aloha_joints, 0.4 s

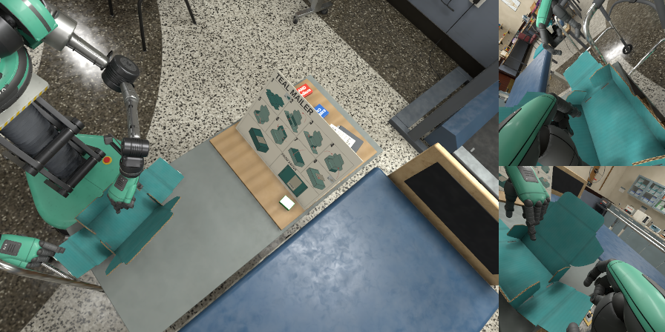R joints -12 64 9 130 57 -46 19, 454 -254 135, 18 21 -96, 93 27 23, 39, tips 15 10 114, 15 84 116, 6 44 74, -10 40 66, -22 39 59. L joints 56 17 -46 83 68 -78 -51, 531 -22 112, 14 -1 -99, 5 100 0, 61, tips 15 6 124, 15 -96 127, 7 -44 74, -10 -41 66, -21 -39 60. Torso joints 239. Base. Camera 910 -120 1141, -11 37 -92, 84 53 12
[0.982, 0.295, -0.800, 1.456, 1.193, -1.360, -0.891, 0.64, 0.015, 0.006, 0.124, 0.015, -0.096, 0.127, 0.007, -0.044, 0.074, -0.010, -0.041, 0.066, -0.021, -0.039, 0.060, -0.207, 1.116, 0.163, 2.262, 0.998, -0.805, 0.340, 0.40, 0.015, 0.010, 0.114, 0.015, 0.084, 0.116, 0.006, 0.044, 0.074, -0.010, 0.040, 0.066, -0.022, 0.039, 0.059, 0.239, 0.000, 0.000, 0.000]

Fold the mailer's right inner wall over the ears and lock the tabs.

[1.016, 0.345, -0.747, 1.353, 1.255, -1.390, -1.020, 0.64, 0.015, 0.007, 0.124, 0.015, -0.100, 0.125, 0.007, -0.044, 0.074, -0.010, -0.041, 0.066, -0.021, -0.040, 0.060, -0.246, 0.922, 0.115, 2.382, 0.441, -1.110, 0.813, 0.41, 0.015, 0.010, 0.114, 0.015, 0.084, 0.116, 0.006, 0.044, 0.074, -0.010, 0.040, 0.066, -0.021, 0.039, 0.059, 0.239, 0.000, 0.000, 0.000]
